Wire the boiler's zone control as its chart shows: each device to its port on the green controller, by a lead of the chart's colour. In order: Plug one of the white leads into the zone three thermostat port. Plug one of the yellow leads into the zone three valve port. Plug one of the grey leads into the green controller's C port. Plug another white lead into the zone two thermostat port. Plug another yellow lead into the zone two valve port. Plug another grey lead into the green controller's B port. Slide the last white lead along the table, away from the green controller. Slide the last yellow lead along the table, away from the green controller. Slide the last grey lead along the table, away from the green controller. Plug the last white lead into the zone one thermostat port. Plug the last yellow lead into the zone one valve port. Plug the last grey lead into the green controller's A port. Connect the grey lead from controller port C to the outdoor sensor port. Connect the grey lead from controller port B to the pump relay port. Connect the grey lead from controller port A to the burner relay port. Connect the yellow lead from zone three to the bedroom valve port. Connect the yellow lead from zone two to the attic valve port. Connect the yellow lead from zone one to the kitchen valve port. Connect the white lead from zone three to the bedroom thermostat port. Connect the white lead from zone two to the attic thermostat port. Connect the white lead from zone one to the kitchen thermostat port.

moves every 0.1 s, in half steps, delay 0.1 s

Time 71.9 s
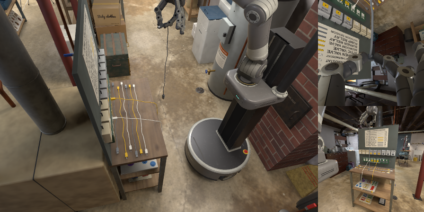C551 R512621481464570439583494445009t500482675i530595676m500514678r470595676e610591459

R494502585t500518492i500499500m500473486e459512549
R495504580t500512495i500498501m500481491r500498501e464512551
R495504574t500509497i500498501m500485494e470512550
R496502568i500499500m500487495
R496504561t500509497r500500499
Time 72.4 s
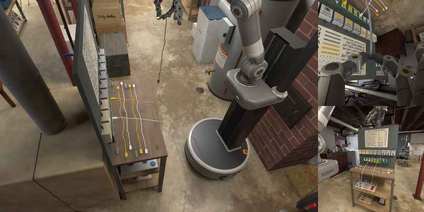C551 R511622504464570439583494445009t500482675i530594677m500514678r470593677e600594474

R494508554500502500500i500501499
R492520546500504500500
R488538539500508500500
R482562532500514500500
R476582525502518499500e456528467
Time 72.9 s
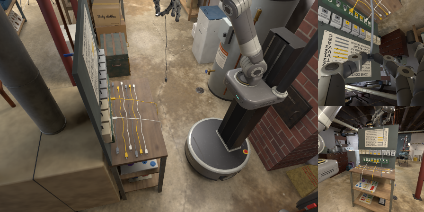C551 R509627519463570440581494442010t500481675i530594676m500514678r470593676e594598484

R471594516502520499500t500510496i500501500m500484493r500501500e450534456
R470600510500520500500t500509496m500486494e452538453
R472602506500520500500t500511496m500483493e452542453
R471602502502520499500t500513495m500480491e453546451
R468600496502518499500t500515494m500476489e454550455
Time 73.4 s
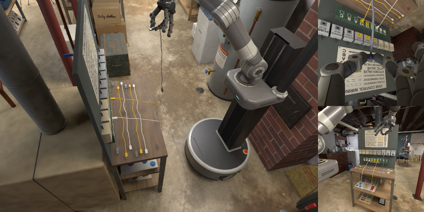C551 R501653524452570447570493429009t500482675i530595676m500514678r470594676e581607473

R465600493502516499500t500517493m500473487
R464600496502516499500t500519492m500471485
R464598496500516500500t500520491m500469484
R464598496500514500500e460560474
R464600496502514499500e460566474
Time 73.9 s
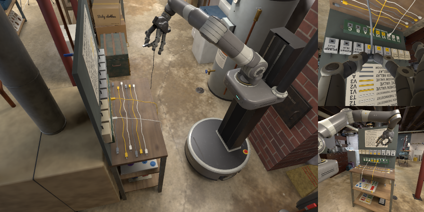C551 R491681523445570455558493419008t500482675i530595676m500514678r470594676e569621464

R463600494502514499500e466564474
R463598494500514500500e469564477
R461596494500514500500e471564479
R459594493500514500500e476564480
R454584490501514502500e478562481
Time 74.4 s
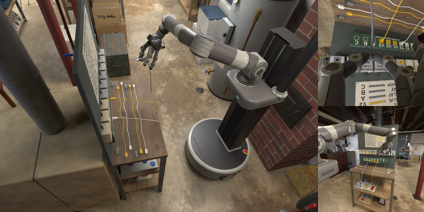C551 R481709522440571463547493412008t500482675i530595676m500514678r470594676e559639459

R445572488501512502500
R434556485502512499500
R427544483500512500500
R422534480501510502500
R420532481501510502500e489552497
